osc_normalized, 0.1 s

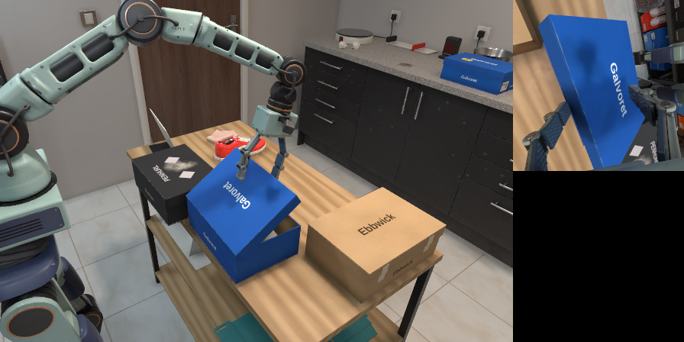R 563 -164 219, -30 0 -95, -95 2 30, 103. Base. Camera 81 -853 762, 48 70 -53, 83 -56 2

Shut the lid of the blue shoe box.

[0.034, 0.015, -0.119, 0.013, 0.022, 0.000, -0.73, 0.000, 0.000, 0.000]
